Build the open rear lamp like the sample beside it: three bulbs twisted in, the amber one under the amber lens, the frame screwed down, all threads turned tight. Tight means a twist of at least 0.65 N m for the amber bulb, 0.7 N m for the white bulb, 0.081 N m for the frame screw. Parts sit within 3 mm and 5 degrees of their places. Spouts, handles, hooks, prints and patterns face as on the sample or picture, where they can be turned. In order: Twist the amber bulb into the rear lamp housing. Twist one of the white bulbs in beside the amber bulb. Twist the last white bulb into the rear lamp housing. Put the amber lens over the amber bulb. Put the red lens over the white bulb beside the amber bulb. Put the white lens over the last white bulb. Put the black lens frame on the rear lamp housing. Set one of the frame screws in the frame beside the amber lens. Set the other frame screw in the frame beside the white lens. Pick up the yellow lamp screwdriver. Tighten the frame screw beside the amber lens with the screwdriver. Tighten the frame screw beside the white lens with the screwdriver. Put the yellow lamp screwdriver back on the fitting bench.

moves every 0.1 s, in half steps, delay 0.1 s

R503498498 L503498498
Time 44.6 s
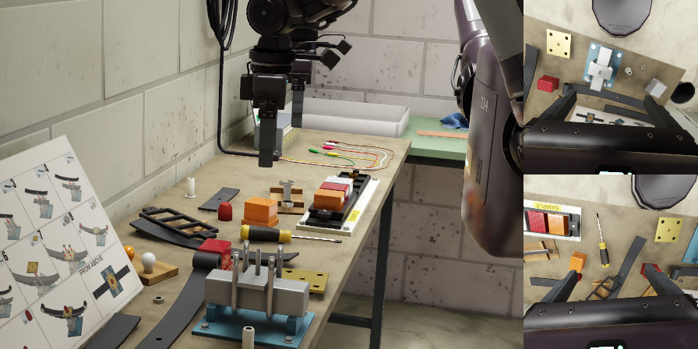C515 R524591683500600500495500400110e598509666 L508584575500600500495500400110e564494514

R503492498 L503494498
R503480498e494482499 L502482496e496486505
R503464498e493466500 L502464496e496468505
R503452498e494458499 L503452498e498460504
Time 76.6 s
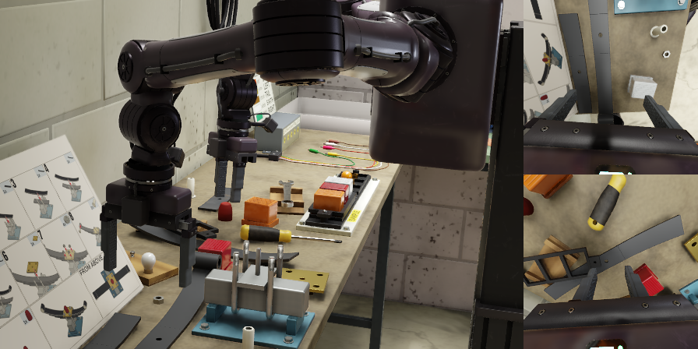C515 R489632675495599491561495421045e552539723 L467620537500600500592501461110e514529484

R440498413499488502500
R443498413499490502500e419500437
R441498411500490503500e422500429
R442498414500490503500e428500424
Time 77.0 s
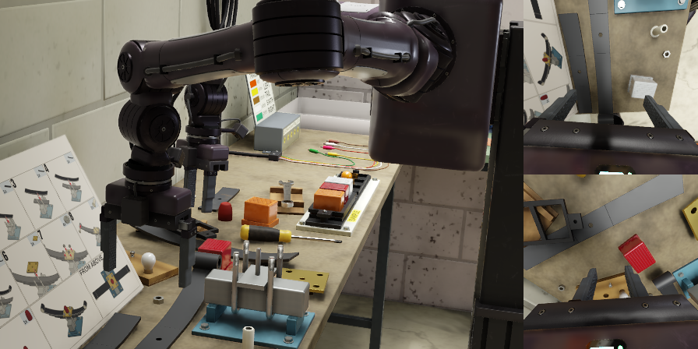C515 R477632658496599490566495425045e533540711 L467620537500600500592501461110e514529484

R443504415500490503500
R445510420500490503500
R453520429499490502500
R461524444499492502500
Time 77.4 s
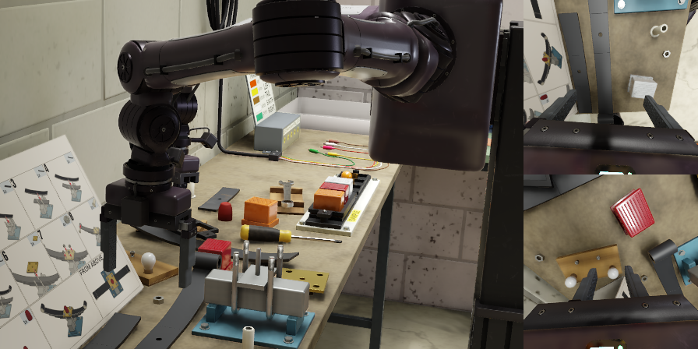C515 R462634636496599490573496432045e519541693 L467620537500600500592501461110e514529484

R474522462
R487516478499498502500
R496508492
hold
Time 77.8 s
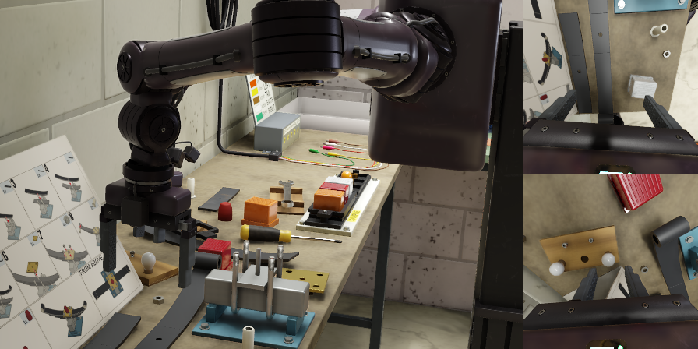C515 R457638629496599489575496434045e514544682 L467620537500600500592501461110e514529484

hold
hold
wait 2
R505500504
R506500505
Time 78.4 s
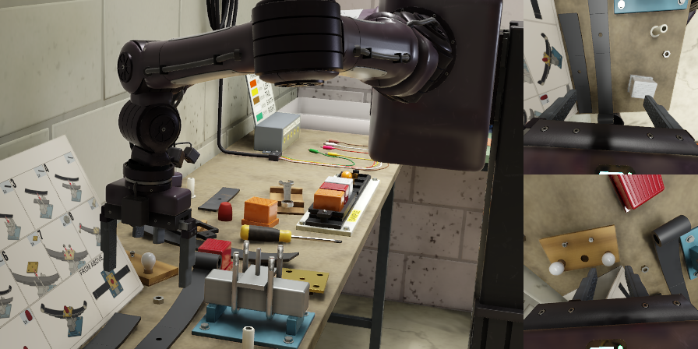C515 R457638629496599489575496434045e513545681 L467620537500600500592501460110e514529484

hold
hold
hold
R502510501
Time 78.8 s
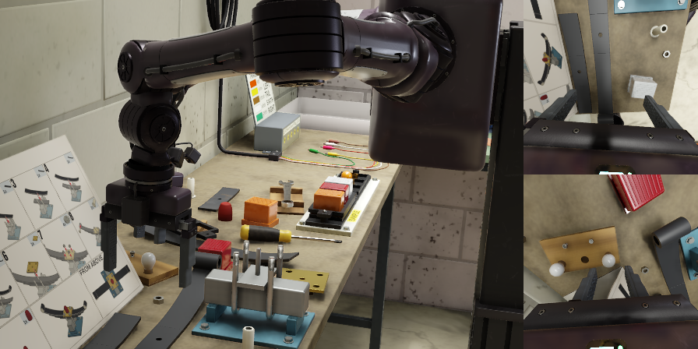C515 R457639629496599489575496434045e514545682 L467620537500600500592501460110e514529484

R502522501
R502534501
R500540503
R502538504502500501500
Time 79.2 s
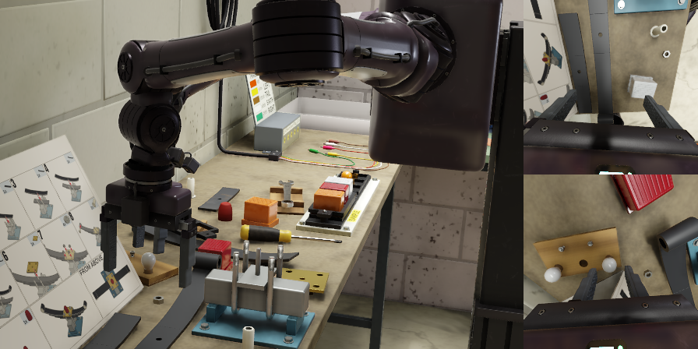C515 R457645629496599489575496434045e513547680 L467620537500600500592501461110e514529484

R503530503
R504520501
R504512501
hold
